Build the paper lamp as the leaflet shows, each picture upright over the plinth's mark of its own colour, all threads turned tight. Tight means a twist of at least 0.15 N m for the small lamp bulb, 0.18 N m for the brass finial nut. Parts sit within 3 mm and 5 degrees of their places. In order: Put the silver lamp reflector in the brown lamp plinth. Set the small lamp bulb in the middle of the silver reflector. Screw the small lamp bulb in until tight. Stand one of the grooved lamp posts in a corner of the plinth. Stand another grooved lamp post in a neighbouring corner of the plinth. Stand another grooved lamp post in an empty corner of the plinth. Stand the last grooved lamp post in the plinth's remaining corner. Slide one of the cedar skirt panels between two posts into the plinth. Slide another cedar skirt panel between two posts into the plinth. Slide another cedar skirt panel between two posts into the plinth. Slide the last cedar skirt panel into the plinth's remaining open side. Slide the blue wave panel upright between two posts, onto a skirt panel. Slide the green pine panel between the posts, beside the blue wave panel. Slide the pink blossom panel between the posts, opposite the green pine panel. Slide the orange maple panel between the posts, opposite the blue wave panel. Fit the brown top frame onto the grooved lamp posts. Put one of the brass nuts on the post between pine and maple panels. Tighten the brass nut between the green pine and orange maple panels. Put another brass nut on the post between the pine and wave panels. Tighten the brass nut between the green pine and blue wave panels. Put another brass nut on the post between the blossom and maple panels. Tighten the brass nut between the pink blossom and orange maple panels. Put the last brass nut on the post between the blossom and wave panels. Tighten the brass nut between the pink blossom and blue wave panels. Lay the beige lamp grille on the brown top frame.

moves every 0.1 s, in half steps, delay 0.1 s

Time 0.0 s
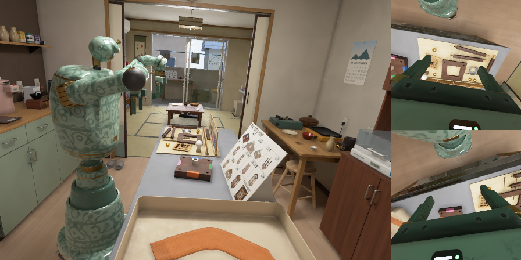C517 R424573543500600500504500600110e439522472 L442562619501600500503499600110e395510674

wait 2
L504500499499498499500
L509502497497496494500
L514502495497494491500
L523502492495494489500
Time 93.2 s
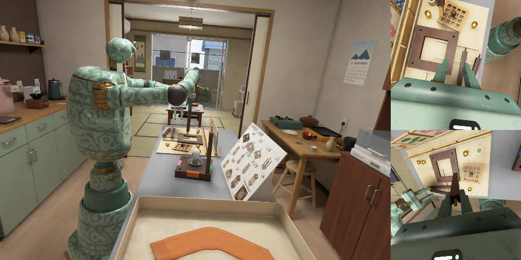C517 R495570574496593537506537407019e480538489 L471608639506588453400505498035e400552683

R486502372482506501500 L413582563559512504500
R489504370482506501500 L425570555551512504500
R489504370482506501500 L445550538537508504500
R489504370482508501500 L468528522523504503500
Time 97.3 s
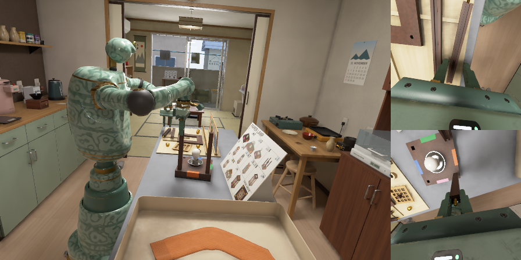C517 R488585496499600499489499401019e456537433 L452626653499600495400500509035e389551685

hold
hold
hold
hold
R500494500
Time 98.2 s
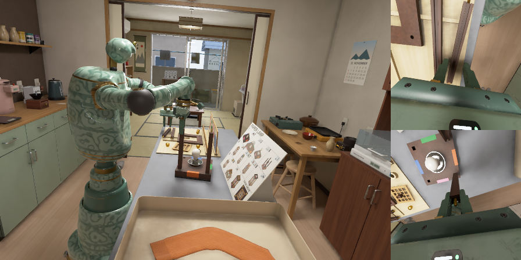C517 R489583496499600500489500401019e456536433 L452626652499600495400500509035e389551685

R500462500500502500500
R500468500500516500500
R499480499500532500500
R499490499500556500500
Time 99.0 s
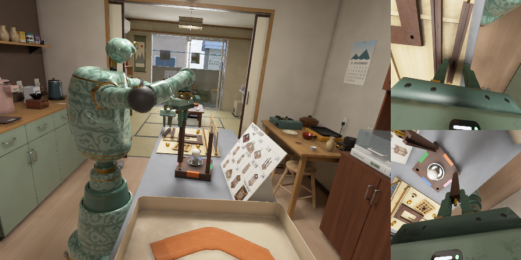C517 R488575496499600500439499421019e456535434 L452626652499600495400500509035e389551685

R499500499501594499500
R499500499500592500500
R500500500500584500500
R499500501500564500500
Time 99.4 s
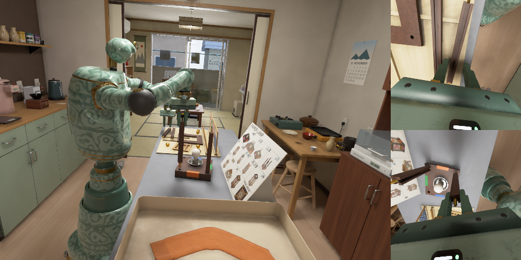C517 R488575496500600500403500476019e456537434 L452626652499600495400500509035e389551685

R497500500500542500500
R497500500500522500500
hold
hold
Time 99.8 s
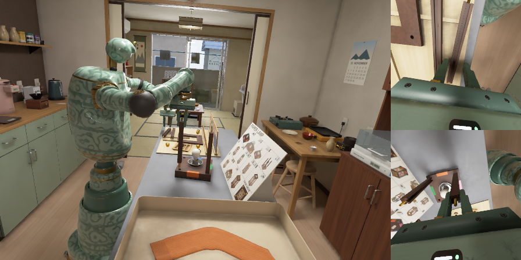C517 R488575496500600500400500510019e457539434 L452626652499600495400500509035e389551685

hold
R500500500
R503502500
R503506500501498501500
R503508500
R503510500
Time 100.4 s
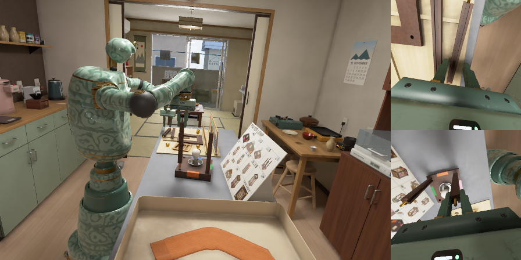C517 R489576496500600500400500510019e457539434 L452626653499600495400500509035e389551685

R500510500
R499510501
R499510499
R499510499
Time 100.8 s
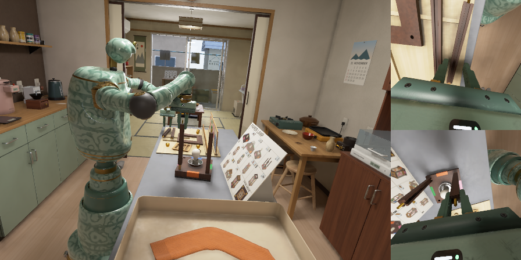C517 R489578496500600500400500509019e457540434 L452626652499600495400500509035e389551685

R500510500
R500510500
R500510500
R499510499
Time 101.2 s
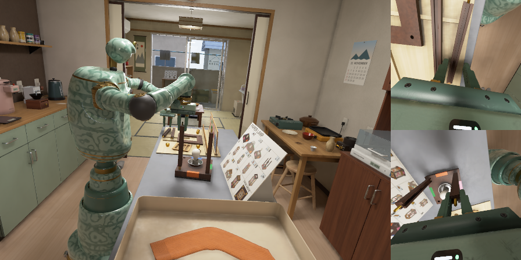C517 R489581496499600500400499509019e457541434 L452626652499600495400500509035e389551685

R497510500
R499510501
R500510500500500500500
R500510500
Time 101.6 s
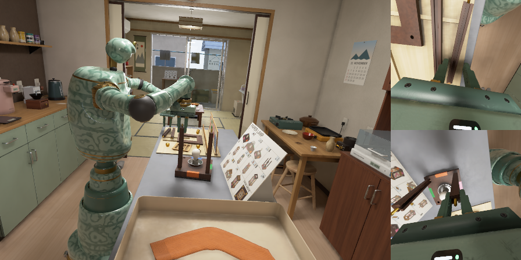C517 R489583496500600500400500509019e457543434 L452626652499600495400500509035e389551685

R499510499
R499510499
R500508500
R500508500
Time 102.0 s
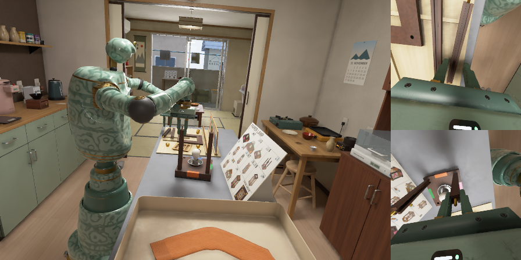C517 R489585496500600501400500509019e456544433 L452626652499600495400500509035e389551685

R500500500
hold
hold
hold
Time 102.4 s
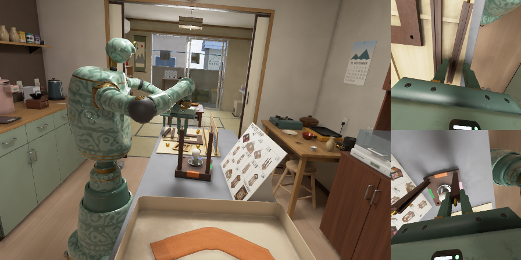C517 R489585496499600500400499509019e457544433 L452626652499600495400500509035e389551685

hold
hold
R500500500500500500521 L501512501
L503526503
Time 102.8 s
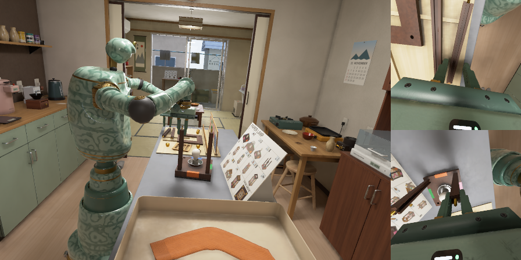C517 R489585496500600500400500509019e456544433 L452626652499600495400500509035e389551685

R500498500 L501544504
R500492500 L501550504
R497480500 L501542501
R497466500 L500528500
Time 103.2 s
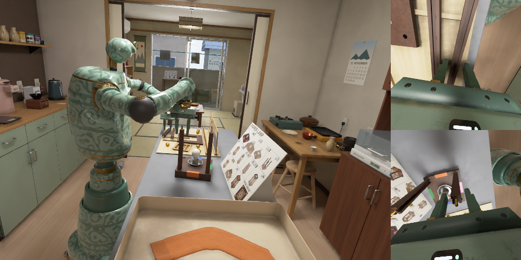C517 R489585496500600500400500509040e457543433 L452634653499600495400499509035e391554685

R499452499 L499512499
R500444500 L499502499499498499500
R500452500
R499468499 L500500500500500500500
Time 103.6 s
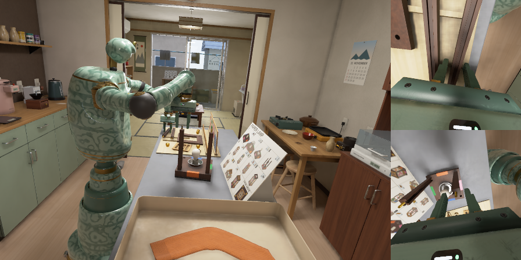C517 R489576496500600501400500509040e457539434 L452637653499600495400500509035e392555684

R499484499
hold
hold
R499500501
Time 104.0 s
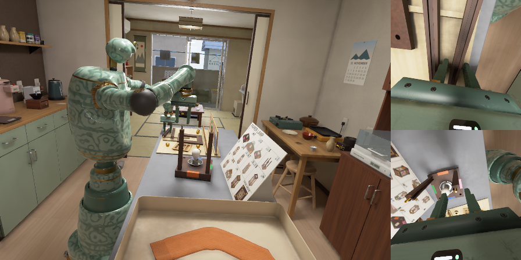C517 R489571496500600501400499509040e457537435 L453637653499600495400500509035e392555684

hold
hold
R500500500
R501500499 L501498499
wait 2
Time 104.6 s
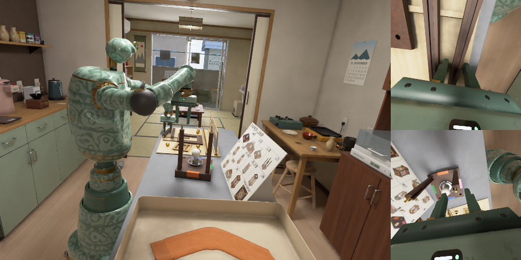C517 R489571496500600500400499509040e457537435 L453637653499600495400500509035e392555684

hold
L499500501500500500477
hold
hold
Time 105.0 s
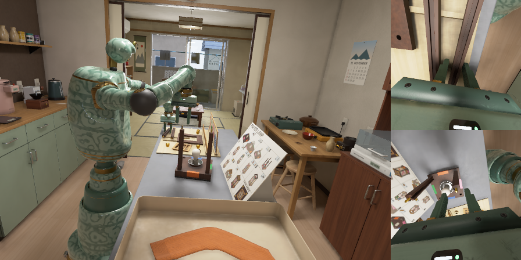C517 R489571496500600500400500509040e457537435 L453637653499600495400500509018e392555684

L499500499
hold
L499500499500500500490
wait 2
R500494514503500500500 L500492500
R502488534506498500500 L501480499
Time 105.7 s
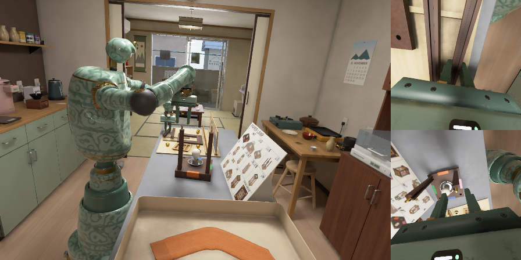C517 R489571496500600501400499510040e457537435 L453637653499600495400500509019e392555684

R505484567510496502500 L504458496497500500500
R507482595514494500500 L510440490493498498500
R508482616517492500500 L528428474482496498500
R508482625520492501500 L545426457468494498500
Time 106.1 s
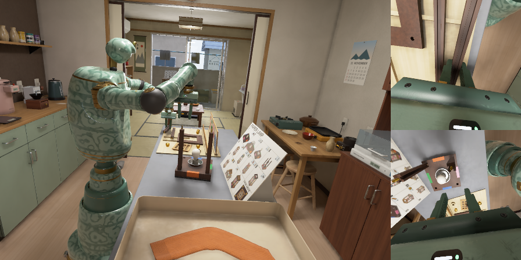C517 R491568512499600508400498506040e464537443 L454628651500600491400501508019e391553685

R509484629521492502500 L564430439456492497500
R511484630521492502500 L577434430449490496500
R509482632521492499500 L583434424445490497500
R509482632521492499500 L583432424442490497500
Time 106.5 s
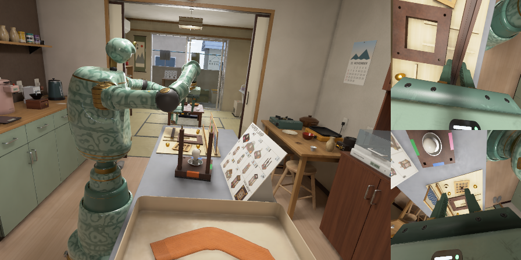C517 R493565539496598521400496500040e475539461 L468614639503592461400504501019e397552683

R509482632521494499500 L583432424442488497500
R511482630521494499500 L583432427443488499500
R511482630523492498500 L578436431448490500500
R511480630523492498500 L570442437450492500500e552518470
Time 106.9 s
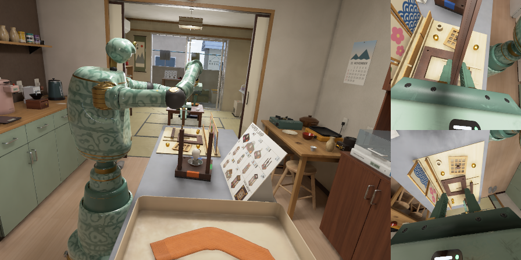C517 R495561566495594534400497494040e480540481 L485600623508569428400503492019e409557679

R509482623521494496500 L552456453462494500500e542516474
R507482615520496498500 L535468470475496499500
R506486588517496498500 L516484485
R504490557511498497500 L504496496496498498500
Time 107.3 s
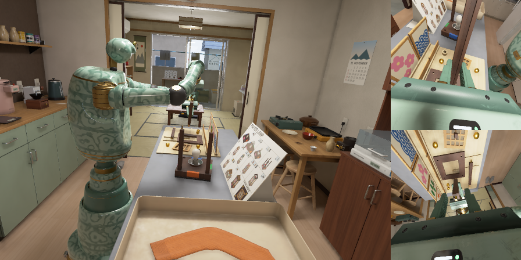C517 R497558593493588547401499489040e479540505 L495592614510550414401500488019e418560673

R504494527
R503496509503500497500
hold
hold
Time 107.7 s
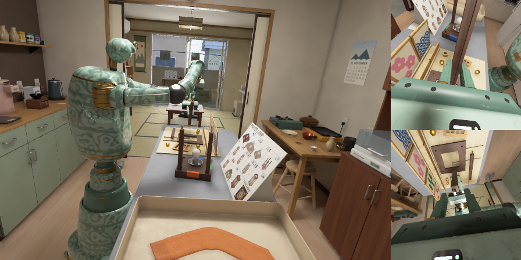C517 R498557596494587549401500488040e478540508 L496592614511550414401500488019e418561673

hold
hold
R498504504
R498512510
R500524517
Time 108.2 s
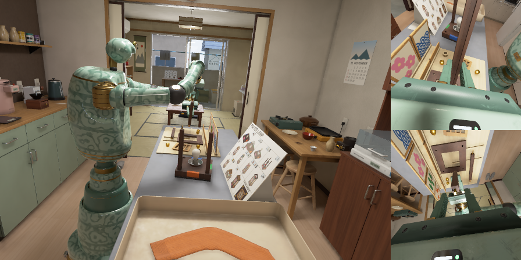C517 R498558597494587550401500488040e478540508 L496592614511550414401500488019e418561673

R499534523
R498538524
R497536520
R497528514 L499498499
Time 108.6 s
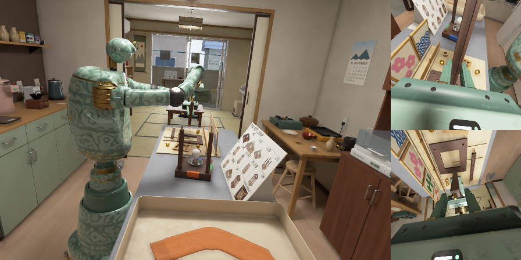C517 R498565601494587549401500488040e477543511 L496592614511550414401500488019e418561673

R498518510
R497508506
R499502501
hold
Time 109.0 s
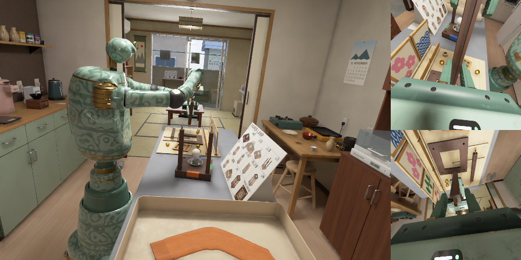C517 R497568603494587550401500488040e477546513 L496592614511550414401500488019e418561673

R499498499500500500460
hold
hold
hold
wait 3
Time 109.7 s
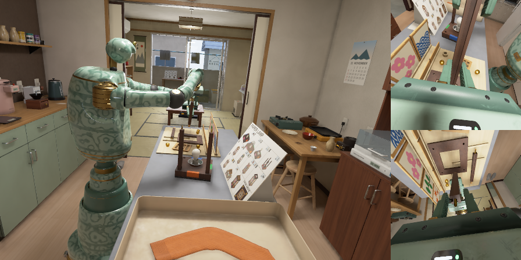C517 R497568603494587549401500488021e477546513 L496592614511550414401500488019e418561673

hold
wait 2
L499498499500500500523
hold
hold
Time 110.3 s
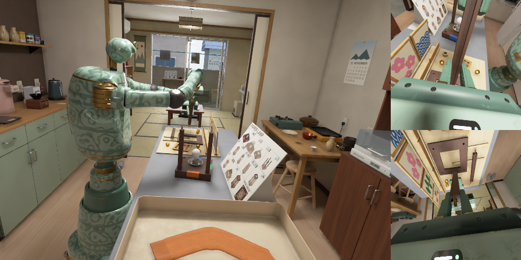C517 R497568603494587549401500488020e477546513 L496592614511550414401500488034e418561673

hold
L498498504
L498494510
R500498497501498499500 L494490522503500500500
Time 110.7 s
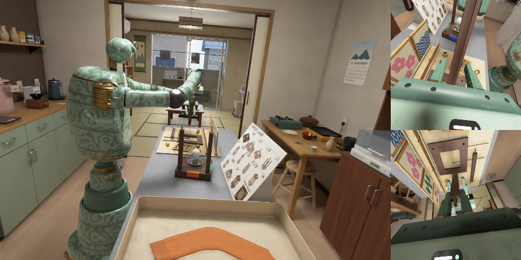C517 R497568603494587549401500488020e477546513 L495591615511550414401500488042e418561673

R502498493500494497500 L486490541508502500500
R508500479497480489500 L473504556521502502494
R514502462493462479500 L457528565537502504500
R520502443494444470500 L443556562551502504500
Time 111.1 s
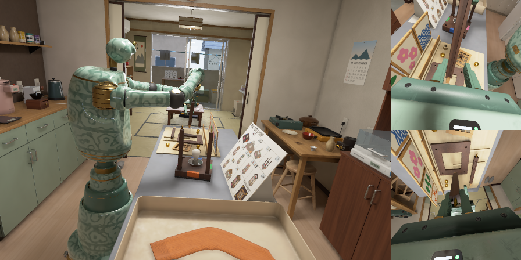C517 R499569600494588548403506478020e477546511 L492591624510559420401501489036e415557675

R526502429491432464500 L435578559562504504500
R529506420490424463500 L429590559569506506500
R530504422488420464500 L429592559571506508500
R532504420488416464500 L430590560571506508500
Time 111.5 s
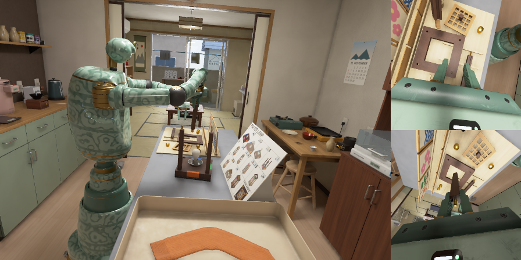C517 R504570586495592539429524434020e479541502 L478608637505588453400501492036e406553680

R530504419488416467500 L435580556566506506500
R530504419488414470500 L444564548555504506500
R530504419487414471500 L460546533540502504500
R532504420487412474500 L477528519525502504500
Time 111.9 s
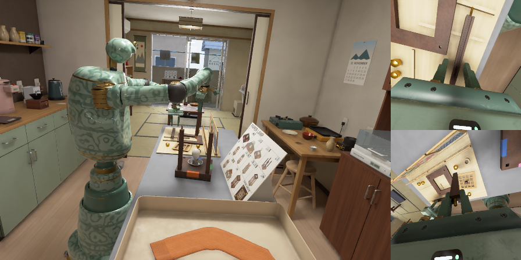C517 R511571569496596528487527405020e480535493 L466623648501600493400500496036e402552682

R530504422486414477500 L491510508
R532502420488412478500
R529502420488412481500
R529504420486412485500 L499498499
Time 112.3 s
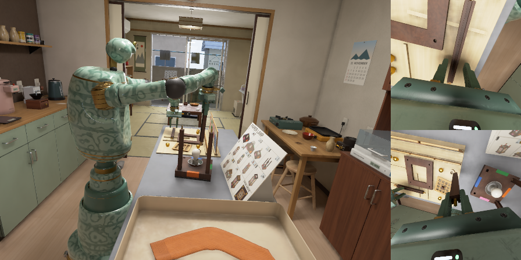C517 R517572552498599517549516414020e479529485 L464625650499600500400499496036e402552682

R530504419485410487500
R530506422485412490500
R529510426486416491500
R524512438489432494500
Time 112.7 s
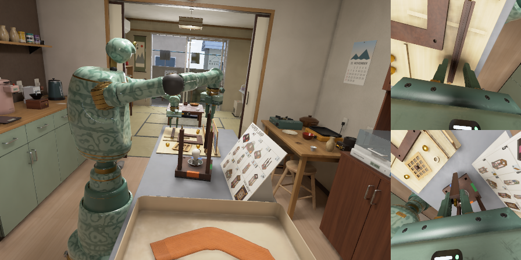C517 R524573536499600505591503460020e477525479 L464625650499600500400499496036e402552682

R517510457492452497500
R509506475493472498500
R503502489497488500500
hold
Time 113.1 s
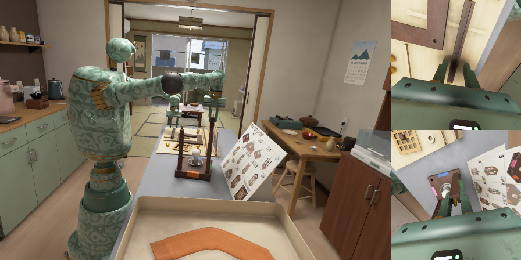C517 R527575528500600499599500489020e476524476 L464625650499600500400499496036e402552682

hold
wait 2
R500502497499500499500
R500506494
R500508494
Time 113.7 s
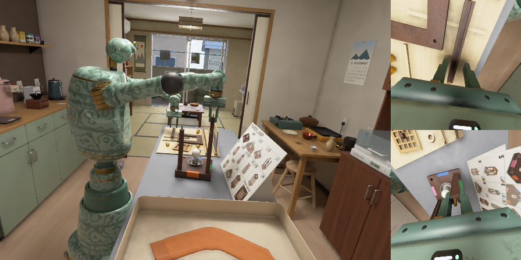C517 R527575527500600499599500490020e476524476 L464625650499600500400499496036e402552682

R499510499
R499510501
R499510501
R500510500
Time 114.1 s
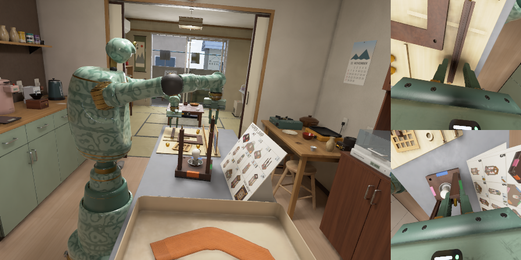C517 R527578527500600499599500490020e476525476 L464625650499600500400499496036e402552682

R499510499
R499512499
R497512500
R499510501
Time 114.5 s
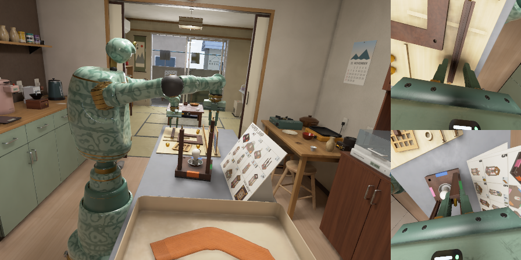C517 R527580527500600499599500490020e477527475 L464625650499600500400499496036e402552682

R500510500
R500510500
R499510499
R497510500
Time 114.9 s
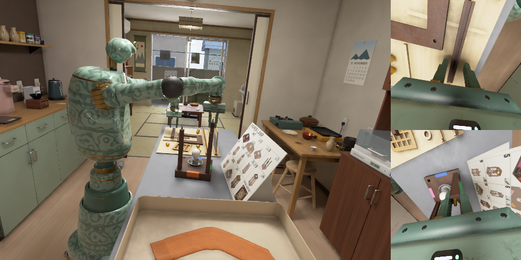C517 R527583527500600499599500490020e477528475 L464625650499600500400499496036e402552682

R499510499
R500510500
R500506500
hold
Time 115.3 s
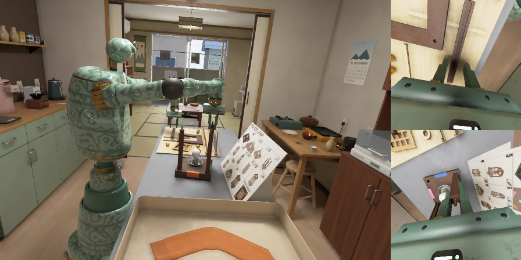C517 R527585527500600499599500490020e477529475 L464625650499600500400499496036e402552682

hold
R499502499501500499520 L500512500
L500526500
R500502500500500500500 L501542499
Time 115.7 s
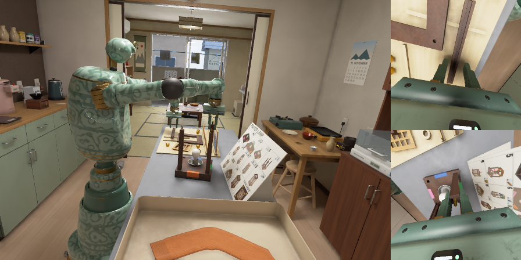C517 R527585527501600499599499490034e477529475 L464627650499600500400499496036e402552682

R500494500 L501548499503500500500
R499480501 L500540500
R497464500 L499526499
R499450499 L497512500
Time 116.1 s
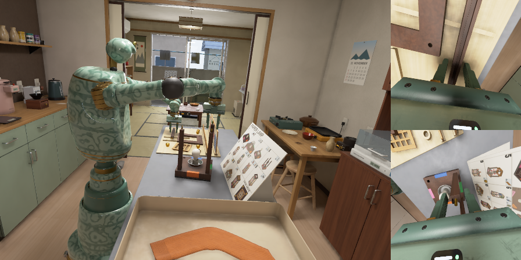C517 R527583527501600499599499490040e477529475 L464635650499600501400499497036e404556681

R499444499
R499452501
R499468501
R499484499
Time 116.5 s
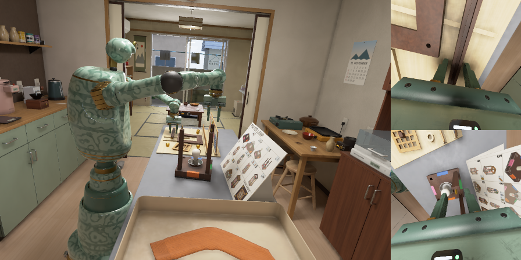C517 R527573527500600499599499490040e476523476 L464636650499600501400499497036e404556681

hold
L500498500
hold
L500498500499500499476
hold
